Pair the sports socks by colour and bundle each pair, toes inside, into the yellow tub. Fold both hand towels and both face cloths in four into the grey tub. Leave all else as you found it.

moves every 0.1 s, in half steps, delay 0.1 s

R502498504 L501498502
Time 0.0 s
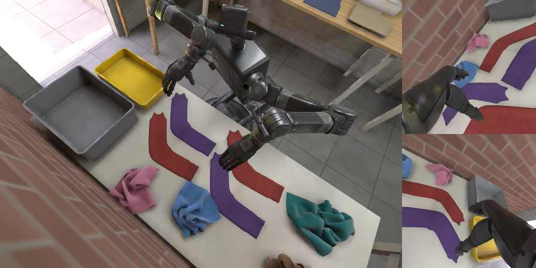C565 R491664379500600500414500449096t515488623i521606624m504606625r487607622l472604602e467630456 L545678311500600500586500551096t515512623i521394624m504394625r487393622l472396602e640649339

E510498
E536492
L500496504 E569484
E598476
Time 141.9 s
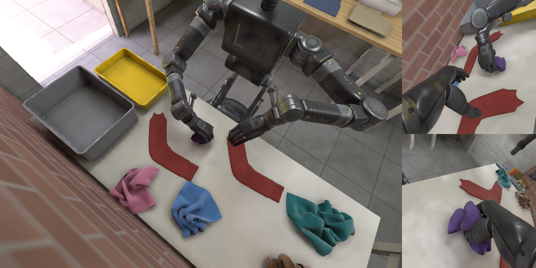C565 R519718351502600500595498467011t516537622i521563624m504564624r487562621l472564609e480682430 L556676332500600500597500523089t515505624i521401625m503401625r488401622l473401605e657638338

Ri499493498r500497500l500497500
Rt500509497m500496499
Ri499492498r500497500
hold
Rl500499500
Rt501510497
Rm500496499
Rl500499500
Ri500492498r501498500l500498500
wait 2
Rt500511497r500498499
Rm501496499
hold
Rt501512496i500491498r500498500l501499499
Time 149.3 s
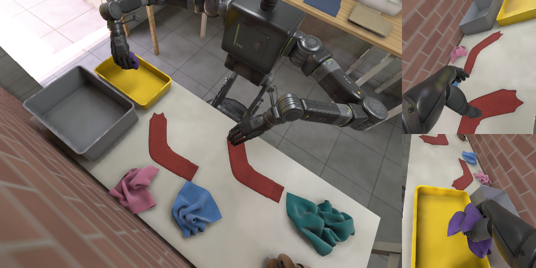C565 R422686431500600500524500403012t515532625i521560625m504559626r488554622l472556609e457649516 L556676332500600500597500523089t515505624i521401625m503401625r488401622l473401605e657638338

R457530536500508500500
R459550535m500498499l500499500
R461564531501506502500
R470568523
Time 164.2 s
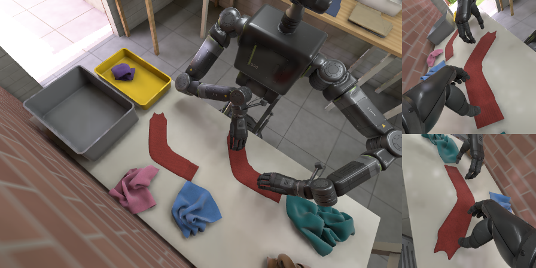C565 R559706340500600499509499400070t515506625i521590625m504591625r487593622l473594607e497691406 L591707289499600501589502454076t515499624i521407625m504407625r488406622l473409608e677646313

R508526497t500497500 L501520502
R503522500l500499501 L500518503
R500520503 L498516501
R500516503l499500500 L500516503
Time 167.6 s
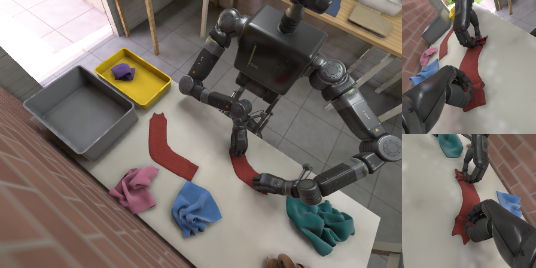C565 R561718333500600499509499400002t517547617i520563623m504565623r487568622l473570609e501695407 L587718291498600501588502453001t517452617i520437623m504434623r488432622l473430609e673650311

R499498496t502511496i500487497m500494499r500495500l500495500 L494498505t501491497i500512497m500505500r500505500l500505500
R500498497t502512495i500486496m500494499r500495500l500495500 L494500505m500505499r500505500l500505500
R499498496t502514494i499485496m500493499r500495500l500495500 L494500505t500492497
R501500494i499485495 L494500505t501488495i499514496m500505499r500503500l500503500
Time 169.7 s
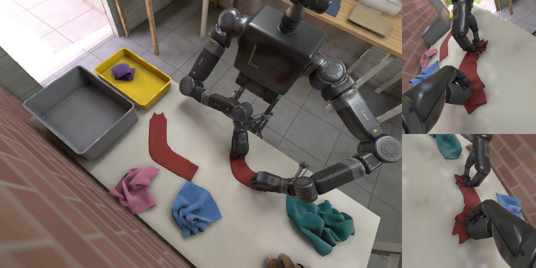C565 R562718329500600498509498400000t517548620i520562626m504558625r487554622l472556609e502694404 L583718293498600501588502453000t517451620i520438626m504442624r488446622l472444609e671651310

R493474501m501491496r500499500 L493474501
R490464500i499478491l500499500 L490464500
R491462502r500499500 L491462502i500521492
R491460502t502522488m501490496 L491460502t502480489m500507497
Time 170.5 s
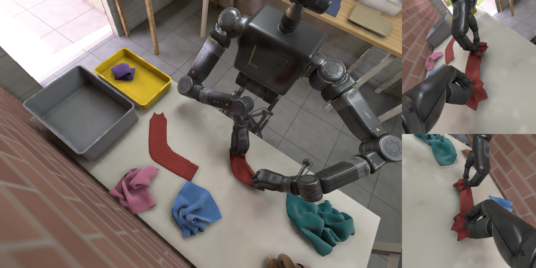C565 R559706329500600499509498400000t519548620i525561626m504556625r487552622l472554609e500689400 L581706292498600501588502453000t517451620i520438626m503443624r488446622l472444609e670648309

R498490501 L497488502t502479488i499522491m501507497
Ri499477491 Lt501478488i498523491m500507497r500502500l500501500
hold
hold
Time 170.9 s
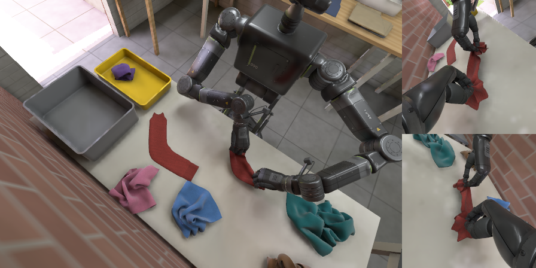C565 R558703329500600499509499400000t517548620i520562626m504556625r487551622l472554609e500688399 L580703292498600501588502453000t518450620i521438626m504444624r488447622l472445609e670647309

Rt502522488 Lt500478487m501507497l500501500
hold
hold
Rm501491496l500499500 Li495524490
Ri500476490
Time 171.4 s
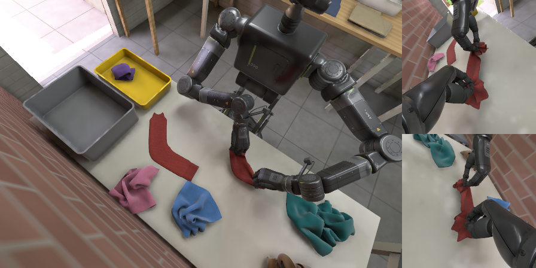C565 R558703329500600499509499400000t517548621i520562626m504556625r487551622l472554609e500688399 L580703292498600501588502453000t520450621i525438627m504446624r488448622l472446609e670647309

Rt502523487 Lt501478487
Rr500499500
Ri490481492
Rm500490495
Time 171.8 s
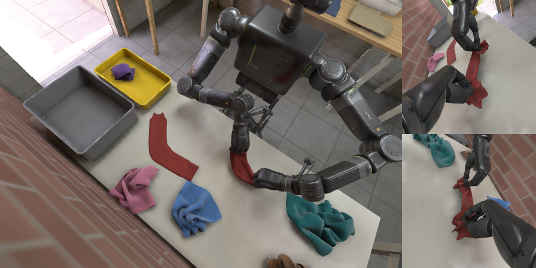C565 R558703329500600499509499400000t519549621i531557625m505556625r487551622l472553609e500688399 L580703292498600501588502453000t518449620i516438626m504447623r488448622l472446609e670647309

Ri491481492
Ri496478491
hold
Ri501476490
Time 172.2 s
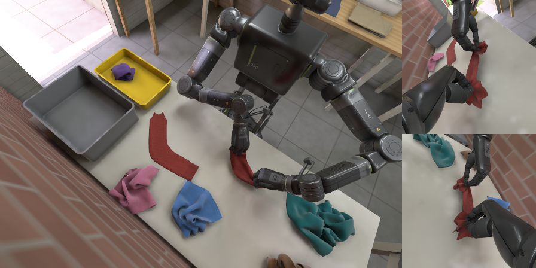C565 R558703329500600499509499400000t516550620i519561627m504556625r487551622l472553609e500688399 L580703292498600501588502453000t518449620i516438626m504447623r488448622l472446609e670647309

Rl500499500
hold
hold
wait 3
R477492510 L477492513e487494493
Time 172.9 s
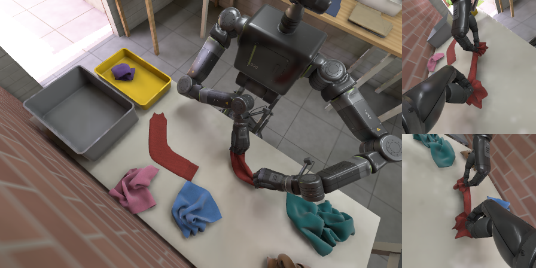C565 R558703329500600499509499400000t517550620i518562627m504556625r487551622l472552609e500688399 L580703292498600501588502453000t518449620i516438626m504447623r488448622l472446609e670647309

R458486518 L457486523
R446482522 L444482529
R446484522 L443482527
R448486521 L444486526
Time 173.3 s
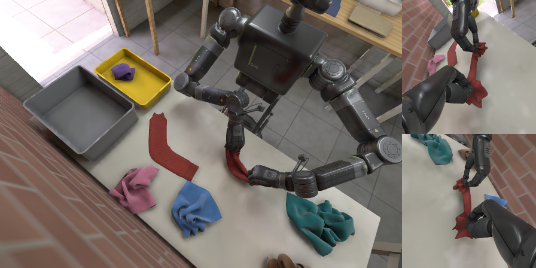C565 R551701331500600499509499400000t517550620i518562627m504556625r487551622l472552609e495687403 L573701295498600501588502453000t518449620i516438626m504447623r488448622l472446609e665647306

R448490521 L444490526
R442494520e461486541 L440494527
R436498522 L434496526
R430498521 L429498525499500498500e435498485
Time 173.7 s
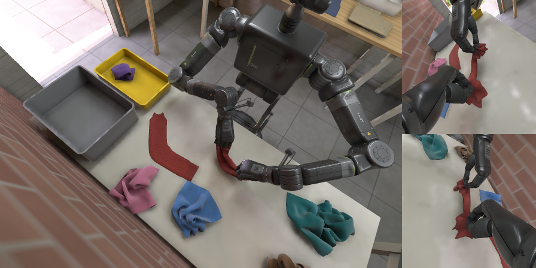C565 R540699335500600499509499400000t517550620i518562627m504556625r487551622l472552609e487685411 L560699300498600501588502453000t518449620i516438626m504447623r488448622l472446609e656648303

R426500522503500500500 L426498525498500497500
R420500522 L420498524
R418500521504500499500 L416500525499500498500
R414500524506500501500 L413500525498500497500
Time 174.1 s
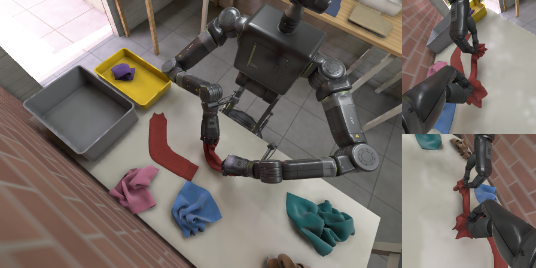C565 R524700338500600500509500400000t517550620i518562627m504556625r487551622l472552609e479682421 L545700304500600500588500453000t518449620i516438626m504447623r488448622l472446609e641648300

R413500522 L413500525
R410500522504500502500 L412500523496500498500e405496508
R412502521506500501500 L412500523495500497500e404490514
R414502519506500501500 L410500522e404492520
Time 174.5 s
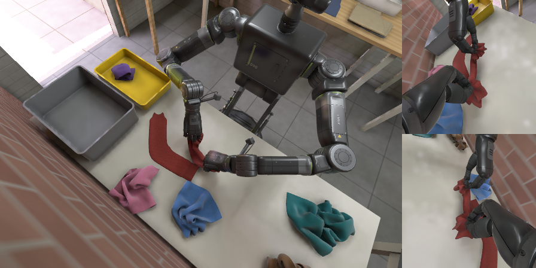C565 R506700342499600503509503400000t517550620i518562627m504556625r487551622l472552609e473678432 L526700309503600499588497453000t518449620i516438626m504447623r488448622l472446609e622649300

R415502518504500499500 L415502521498500497500
R418502519504500499500 L418500519498500497500
R422500518504500502500 L422500518496500498500
R427502517504500502500 L427502517496500498500
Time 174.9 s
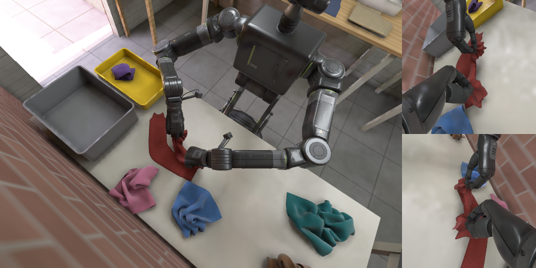C565 R488701346500600507510506401000t517550620i518562627m504556625r487551622l472552609e469674440 L508701312506600498588493453000t518449620i516438626m504447623r488448622l472446609e602648305

R433502515504500502500 L433504515498498497500
R439502512504502502500 L439504512498500497500
R447502511504500502500 L447504511496500498500
R456504509503500500500 L456502509
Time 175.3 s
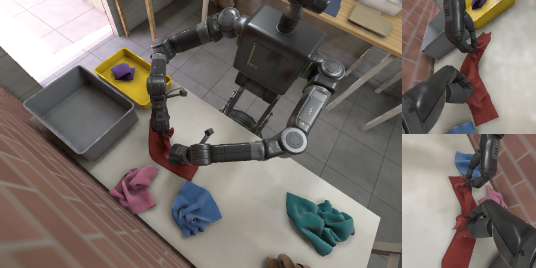C565 R473702349499600510509510401000t517550620i518562627m504556625r487551622l472552609e468671443 L493702315509600496588490453000t518449620i516438626m504447623r488448622l472446609e585648314

R463504508503500500500 L465502507497500500500
R475504507 L478504504499500498500
R482504506 L487506503
R494508505 L496508501
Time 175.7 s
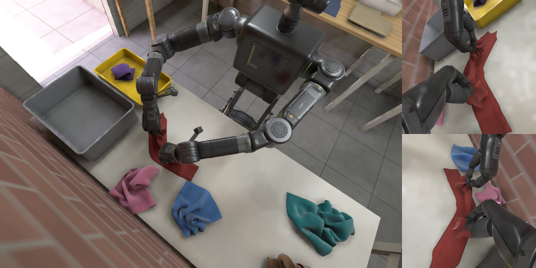C565 R464703350499599511509511401000t517550620i518562627m504556625r487551622l472552609e467670444 L484703316511599495588488453000t518449620i516438626m504447623r488448622l472446609e575647322

R498512504 L500512500
R501520504 L503518498
R501524504 L505524496
R502526503 L506526498500500503500
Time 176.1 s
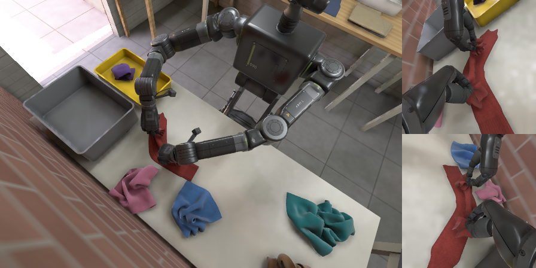C565 R463706351499599511509511401000t517550620i518562627m504556625r487551622l472552609e468671445 L483706316511599495588488454000t518449620i516438626m504447623r488448622l472446609e573649324

R502524503498500501500 L506526498
R503524500497500500500 L506524498501500502500
R501520502497500500500 L504520499501500502500
R503516500496500501500 L504516502502500503500
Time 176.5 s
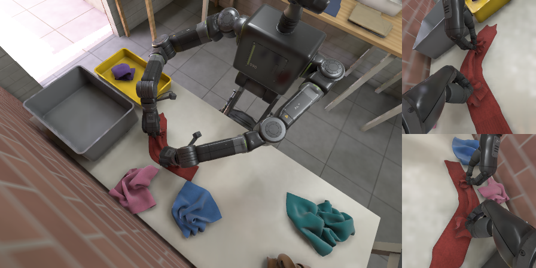C565 R463712352499599511509511401000t517550620i518562627m504556625r487551622l472552609e469673446 L484712315509599495588489454000t518449620i516438626m504447623r488448622l472446609e573652325

R501512502493500501500 L506514501502500506500
R504510502492500499500 L504510499505500509500e511508491
R502510503489500499500 L506510498506500511500
R502510503486500498500 L504510499507500512500
